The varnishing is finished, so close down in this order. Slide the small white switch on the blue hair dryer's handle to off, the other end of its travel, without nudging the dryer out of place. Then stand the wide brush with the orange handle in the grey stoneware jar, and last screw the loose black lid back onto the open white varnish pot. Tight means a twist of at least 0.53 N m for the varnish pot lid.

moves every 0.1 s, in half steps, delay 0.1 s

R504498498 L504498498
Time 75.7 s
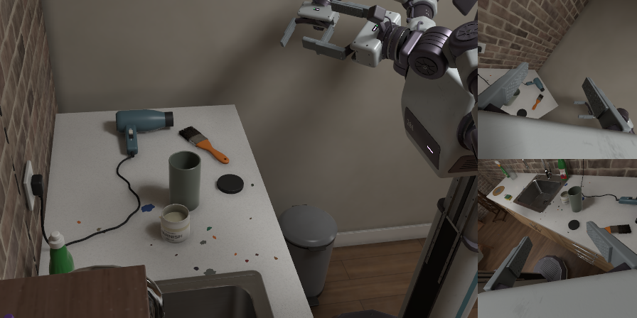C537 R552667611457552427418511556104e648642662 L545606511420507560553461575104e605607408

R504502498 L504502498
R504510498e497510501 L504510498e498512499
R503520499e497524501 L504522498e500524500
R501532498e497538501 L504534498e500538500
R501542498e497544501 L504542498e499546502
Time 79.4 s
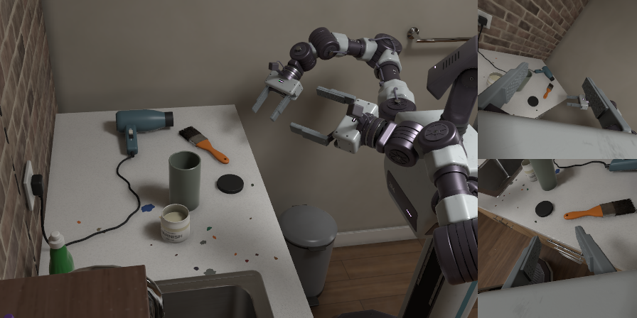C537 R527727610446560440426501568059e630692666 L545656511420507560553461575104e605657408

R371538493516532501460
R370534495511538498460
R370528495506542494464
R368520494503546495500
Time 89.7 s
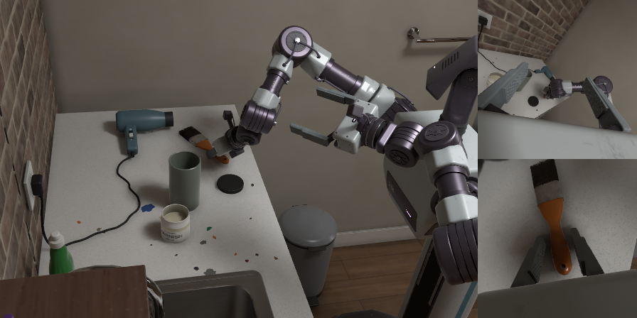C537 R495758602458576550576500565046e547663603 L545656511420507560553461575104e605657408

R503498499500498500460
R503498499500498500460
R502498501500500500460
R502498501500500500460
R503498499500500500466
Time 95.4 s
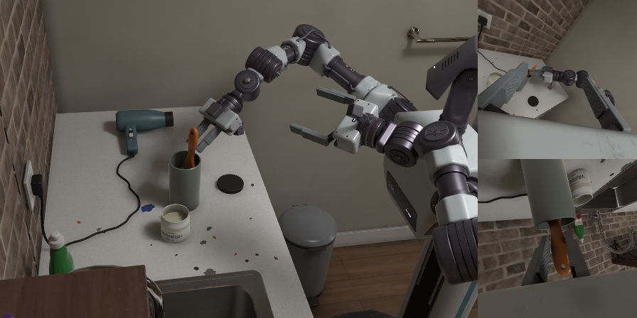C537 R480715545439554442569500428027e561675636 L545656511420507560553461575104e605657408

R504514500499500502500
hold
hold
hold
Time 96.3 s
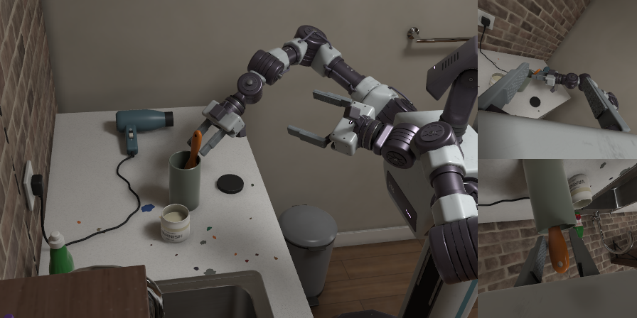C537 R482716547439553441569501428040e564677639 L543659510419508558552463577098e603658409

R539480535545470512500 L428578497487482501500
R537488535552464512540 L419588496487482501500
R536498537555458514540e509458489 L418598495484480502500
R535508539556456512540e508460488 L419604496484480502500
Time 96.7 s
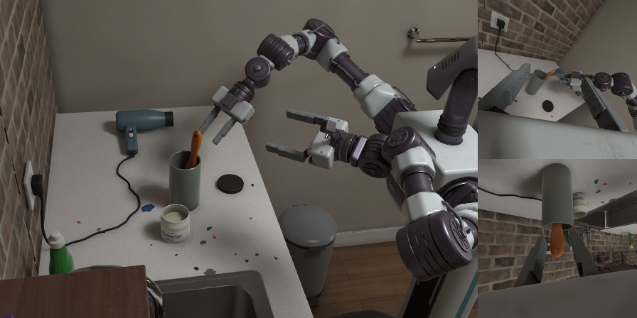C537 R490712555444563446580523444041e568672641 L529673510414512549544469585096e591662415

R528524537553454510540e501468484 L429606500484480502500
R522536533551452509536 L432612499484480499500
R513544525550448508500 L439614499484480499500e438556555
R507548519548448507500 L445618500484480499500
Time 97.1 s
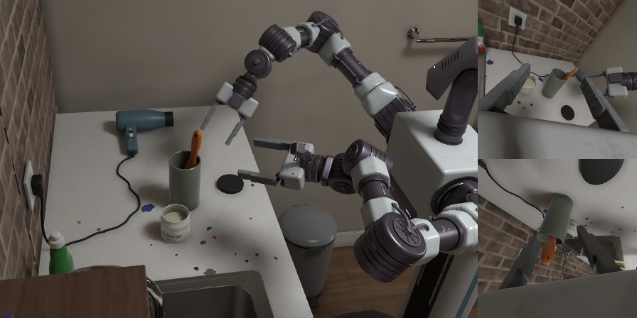C537 R495716562454577455589543483073e570666639 L514694510408516536532479592096e577673424

R506550513546446503500 L451620502483480501500
R510550511544446502500 L452622500482480498500
R515548507542444501500 L452616500482480498500e464568553
R521546504540442500500 L452610500485480497500
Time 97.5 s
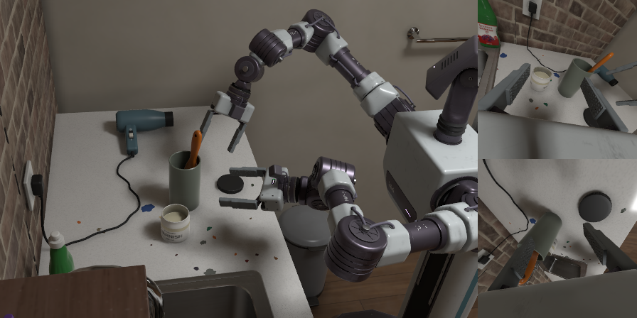C537 R496726566466587466585545529092e565662632 L502718510404520521519490598096e566686435

R532532494537440498500 L455594500488482497500
R542520487537440495500e478466441 L458578499492486497500
R545516481533438493500e479464437 L463558498496488500500
R542520482531438492500 L472540496498492499500
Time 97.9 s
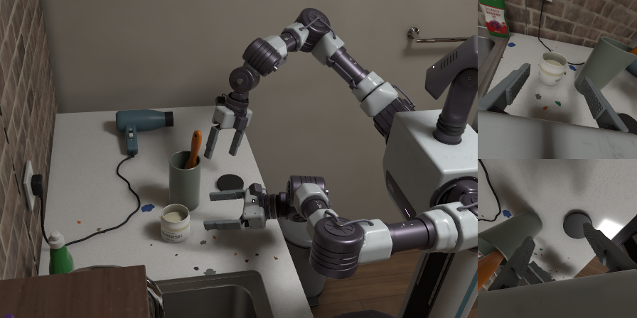C537 R501734565478595478565531569092e561658623 L492738511403523508508499600096e561694444

R534532488528436490500e467496441 L483522496
R525542495526438486500e461510439
R517546499522450484500 L503498499500498500500
R513542501520464484500 L504498500
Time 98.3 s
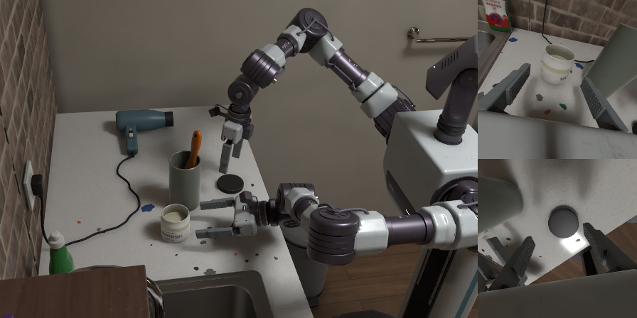C537 R507740563491599491530511595092e556655612 L488744510403524504504500600096e560692449

R509526501512480489500
hold
hold
hold
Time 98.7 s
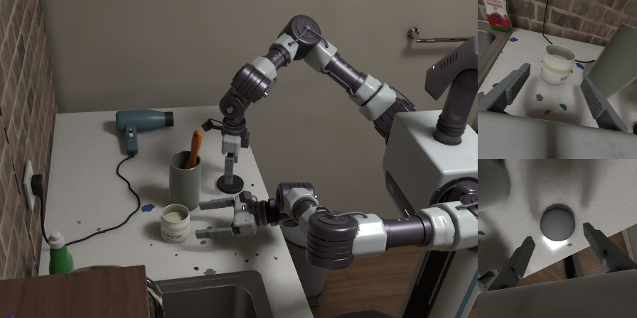C537 R509746564500600499514500599092e551656605 L488744510403524503503500600096e560694449

hold
hold
hold
R502498497 L507496497
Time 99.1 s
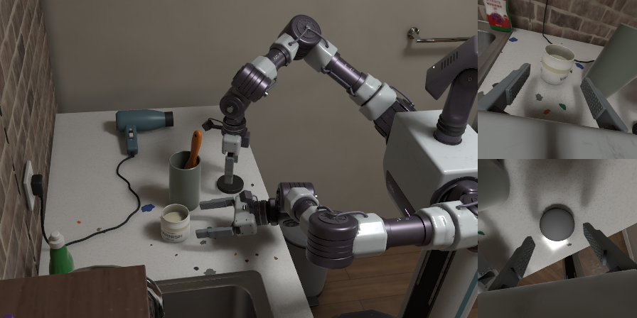C537 R509746564500600499514501599092e551656605 L488744510403524503503500600096e560694449

R502498497
hold
hold
hold
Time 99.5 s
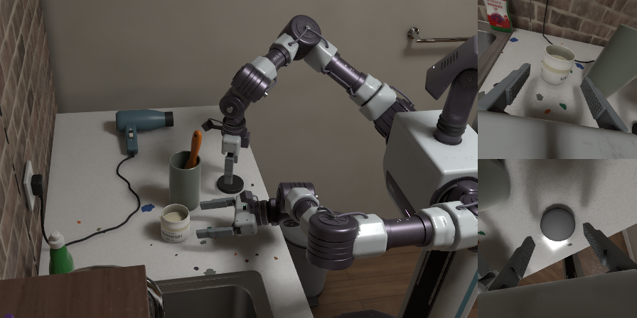C537 R508746563500600499514501599092e551656604 L488744510403524503503500600096e560694448

R503520499502500501500 L490508501
R503540499 L474516500
R503550499 L457522501
R503544499 L450522501
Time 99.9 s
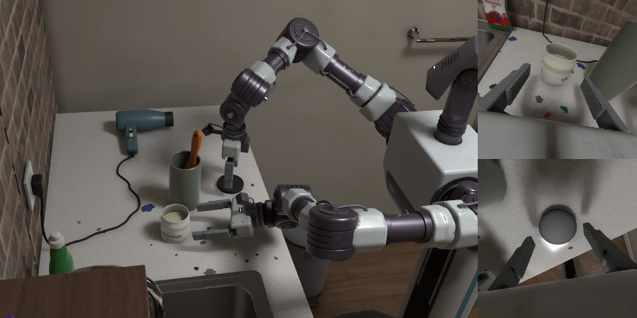C537 R509751563500600500514500599092e550658604 L485746510403524503503500600096e559691451

R503536499 L451518502501502498500
R504526498502500501500 L455510500
R504514498 L462506500
L468504498
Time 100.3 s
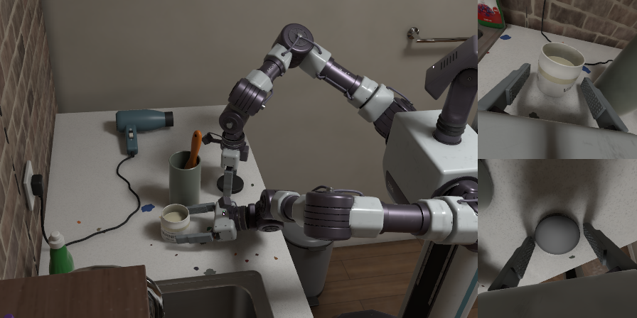C537 R509758564500600501515499599092e548662605 L474750510403524503503500600096e558686458

L475502498
L481500500
hold
L498498499
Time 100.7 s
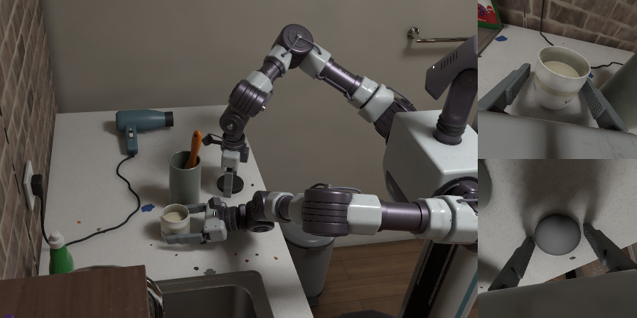C537 R509758564500600501514499599092e548663605 L469750511403524504504500600096e558687461

hold
R502496497500500500460 L503498499500500500460
R501498498500500500460 L503498499498500499460
R503498499500500500460 L503498499500500500460
R503498499500500500460 L503498499500500500460
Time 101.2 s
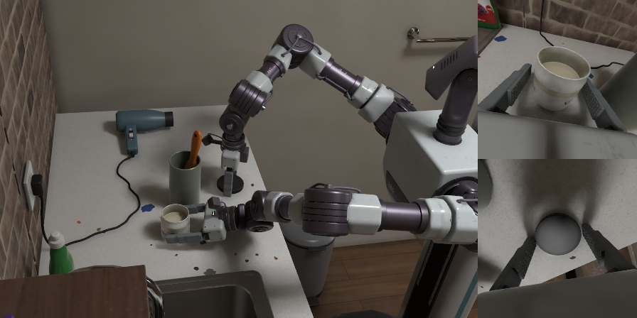C537 R508758563500600501514499599083e548663605 L469750511403525504504500600089e558687461

R504498498500500500490 L504498498500500500460
R504498498500500500490 L504498498500500500460
R503498499500500500490 L504498498500500500490
R503498499 L503498499500500500490
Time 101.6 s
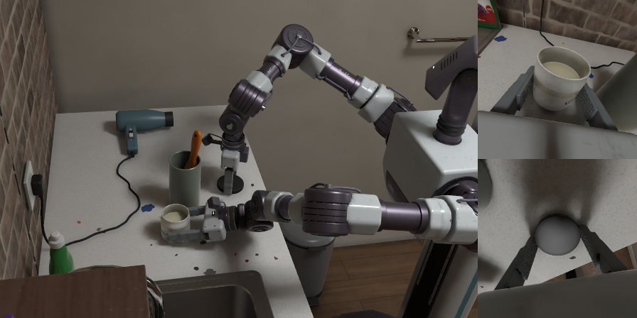C537 R509758563500600500514500599077e548663605 L469750511403525504504500600072e558687461

L503498499500500500490
hold
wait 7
R503476499 L514490497
R503452499 L528484497
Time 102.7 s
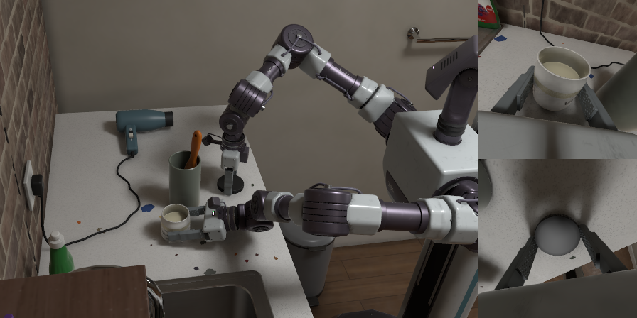C537 R509758563500600500515500599077e548663605 L469750511403525504504500600072e558687461

R504424498 L548482495
R507408497502498501500e522450484 L562486497
R507392493502486501500e528440475 L567492496
R510388485500472500500e532436466 L562496497
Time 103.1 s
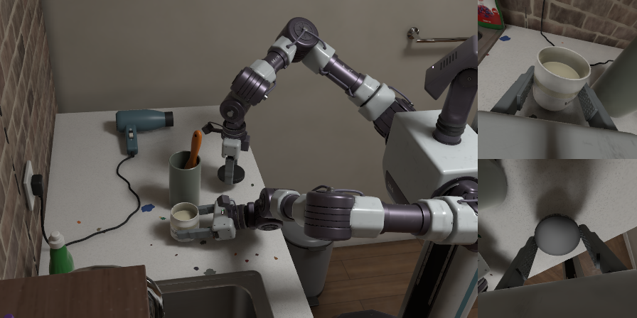C537 R509746564500600500514500599077e551656605 L477748510403525504504500600072e559686456

R514394471501454498500 L552502497
R519404455501440498500 L543506499
R518430431501432498500 L533508497
R512458410500432500500 L525508497
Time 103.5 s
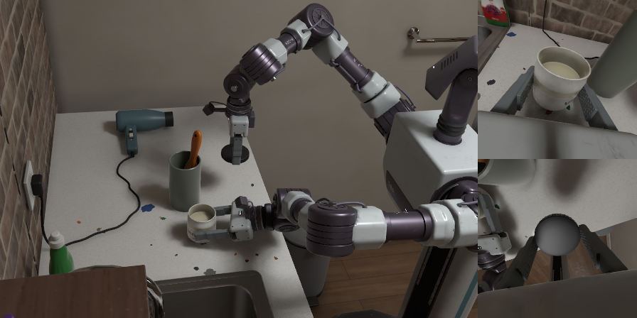C537 R511725559500600501486499599077e558644598 L487749510403525504504500600072e559691451

R495488397500432500500 L516506498
R477508395500432500500
R465522399498430499500
R458528402498430499500
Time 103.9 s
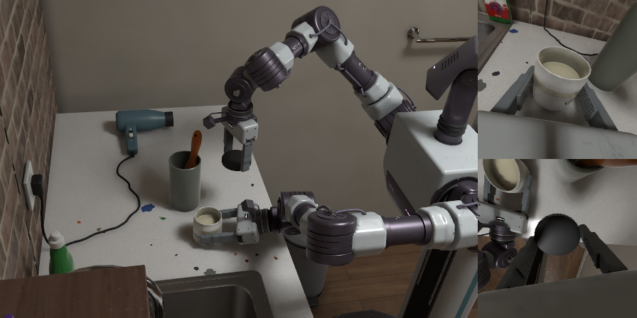C537 R510721540500600501443499582077e558640580 L490751510403525504504500600072e559694450

R455530407499430502500
R456532410499432502500e480556383
R459536416499436502500e480568390
R464542427499442502500
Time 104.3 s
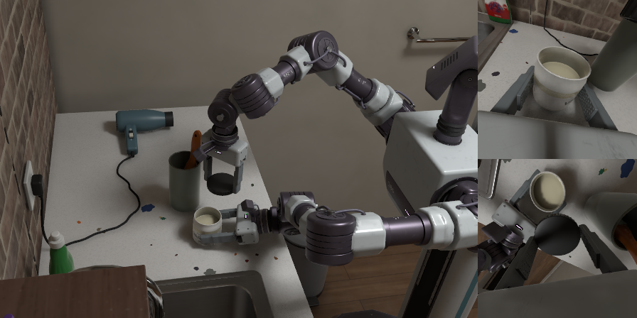C537 R501726522500600501412500547077e555647558 L490751510403525504504500600072e559694450

R472542447499452502500
R486538470499464502500
R493524488499478502500
R499512497
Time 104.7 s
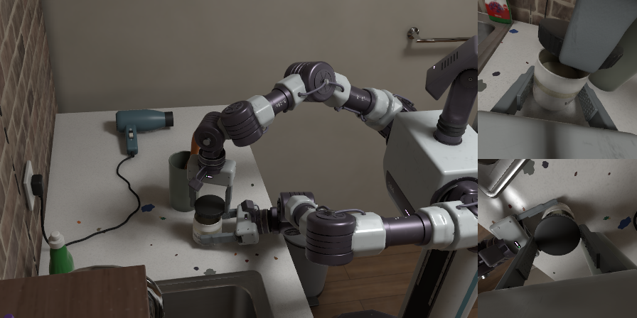C537 R495735510500600501401500515077e553657544 L490751509403525504504500600072e559693450

hold
hold
R503498502500500500500
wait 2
R503502502
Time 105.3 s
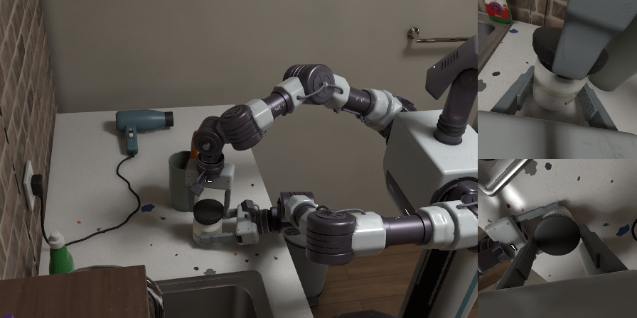C537 R495736509500600500401500511077e552658544 L490751509403525504504500600072e559693450

R502506501
R502510501
R502510501
R503510502
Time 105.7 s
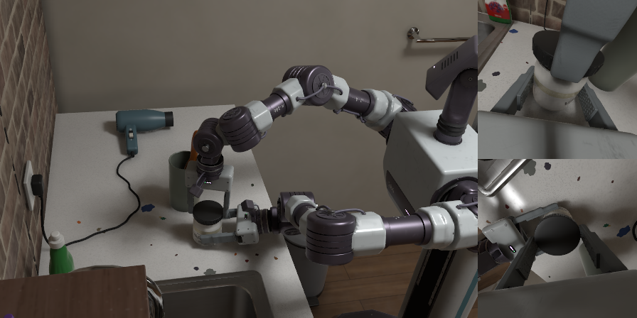C537 R494738509500600500401500511077e552659543 L490751509403525504504500600072e559693450

R503510502
R503510502
R504508500
R504508500
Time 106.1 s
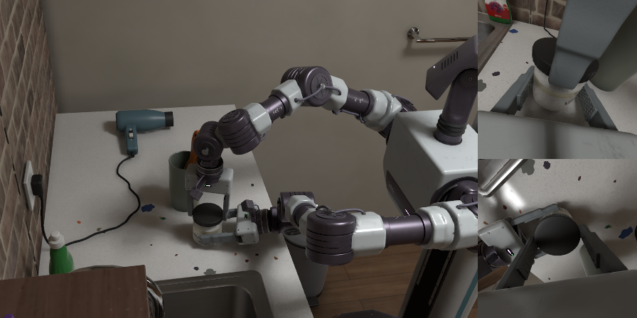C537 R494740509500600500401500511077e551660544 L490751509403525504504500600072e559693450

R503506502
R503506502
hold
R504502500
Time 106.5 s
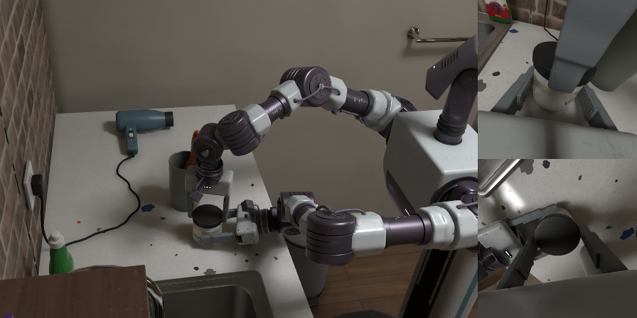C537 R494741509500600500401500511077e551660544 L490751509403525504504500600072e559693450

hold
hold
R504502500500508500500
R504502500500522500500
R504504500498544499500
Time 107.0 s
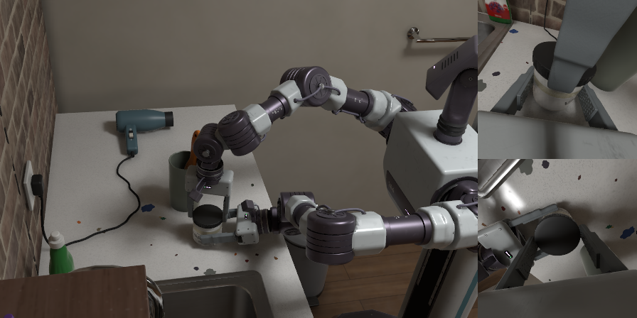C537 R494741509500600500401500514077e551660544 L490751509403525504504500600072e559693450

R504504500498568499500
R504504500498586499500
R503504499500602500500
R503502499500610500500
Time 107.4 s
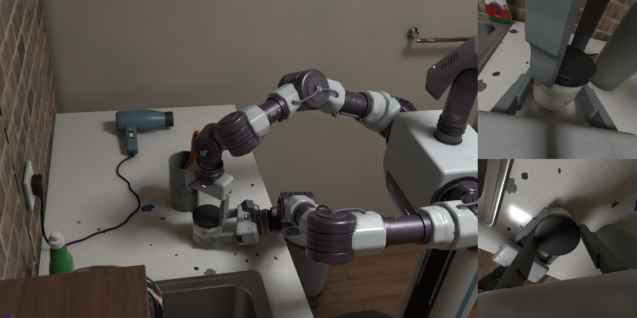C537 R494741509500600500418500557077e550663544 L490751509403525504504500600072e559693450

R504502500499614502500
R504504500497614501500
R504502500497614501500
R504502500497614501500
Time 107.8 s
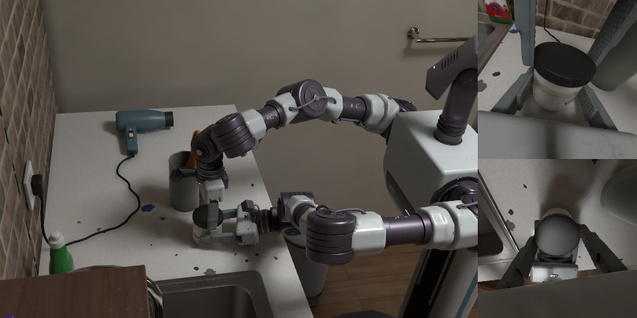C537 R494741509500600500479500598077e549669540 L490751509403525504504500600072e559693450

R506502499499614502500
R506504499497614501500
R504504500497614501500
R504502500497616501500
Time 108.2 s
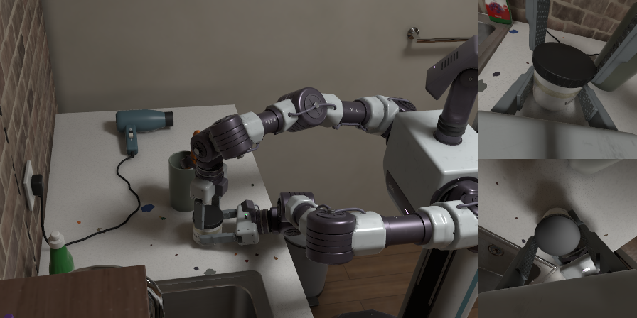C537 R494741510500600501553500585077e549672537 L490751509403525504504500600072e559693450

R504502500499614502500
R506504499499612502500
R506502499499614502500
R503502499499614502500 L504498505500500500500
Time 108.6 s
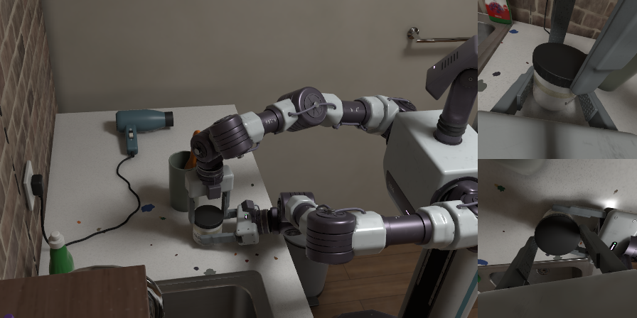C537 R494741510500600501597500525077e549672537 L490751509403524504504500600072e559693450

R503502499499614502500
R503502499499614502500
R504502500499612502500
R503502499499608502500
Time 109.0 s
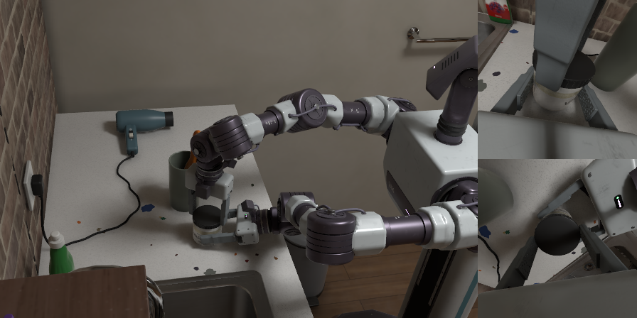C537 R494741510500600500588500452077e549673536 L490751509403525503504500600072e559693450

R503502499499602502500 L505498503
R503502499499592502500
R504502500499578502500
R504502500499568502500
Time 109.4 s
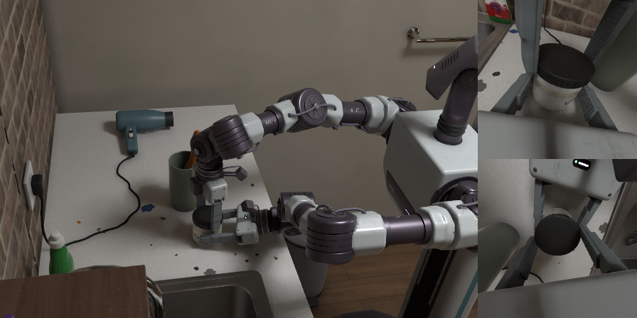C537 R494742509500600500540500409077e549673537 L490750509403525504504500600072e559693450

R504502500499556502500
R503502499499546502500
R503502499500538500500
R503502499499534502500
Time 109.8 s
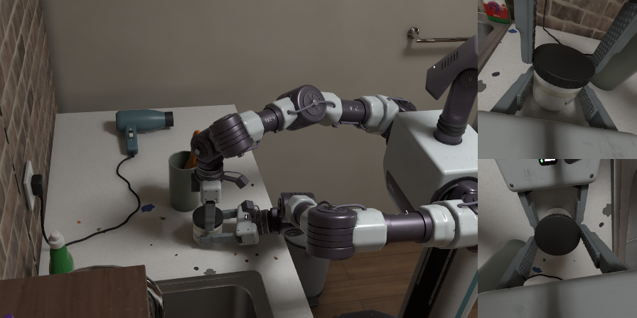C537 R494742509500600500508500400077e548672538 L490750509403525505505500600072e559691451

R503502499501530503500
R502502501499524502500 L502498504
R502502501499516502500
R503502499499510502500
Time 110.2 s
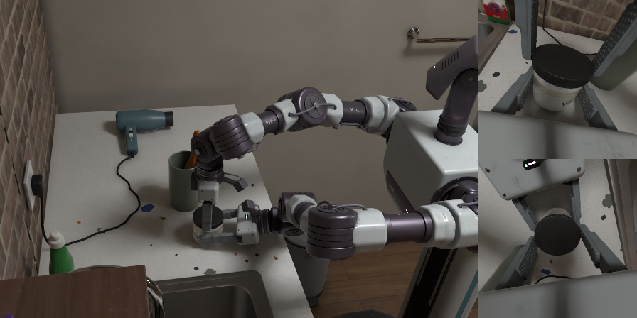C537 R494742509501600500493500400077e549672537 L490750510403524505505500600071e559691451

R503502499 L503500502
hold
hold
R502502501499506502500
R502504501499518502500
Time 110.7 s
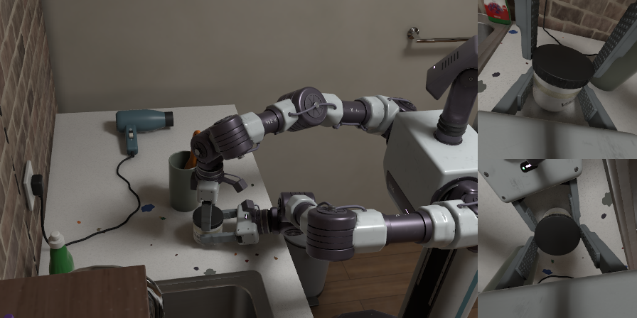C537 R494742509500600500491501400077e549672537 L490750509403524504505500600071e559692451

R502504501499532502500
R502502501499540502500
R502502501499542502500
R502502501499542502500
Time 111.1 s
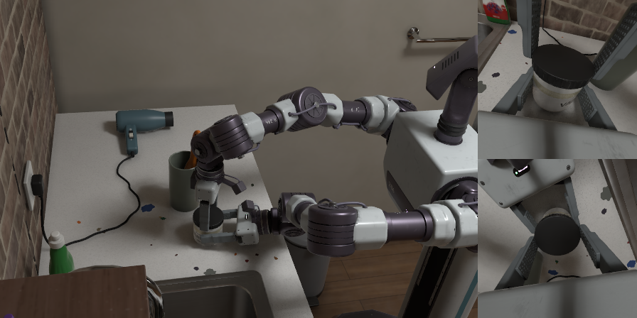C537 R495742509501600500478500403077e549672537 L490750509403524506506500600071e559689452

R502502501499540502500
R500502500499530502500 L503500502
hold
hold
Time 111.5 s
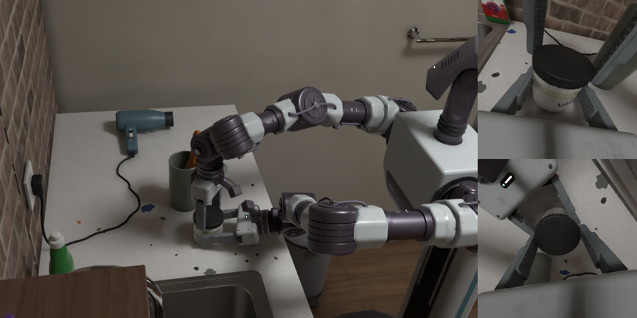C537 R495742509501600500459501409077e549672537 L490750510403525506506500600072e559689452

R505500503500500500500
hold
hold
hold
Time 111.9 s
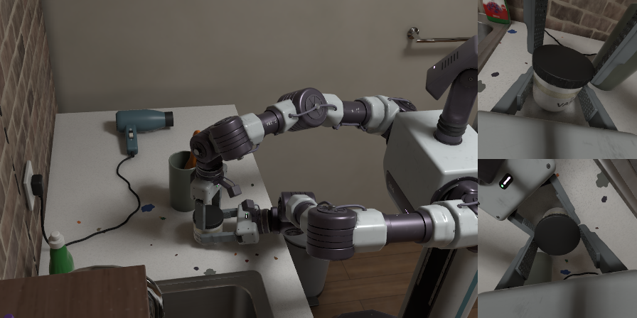C537 R494742510501600501459501409077e549672537 L490750510403525505505500600072e559692451

hold
R505500503500500500500
hold
hold
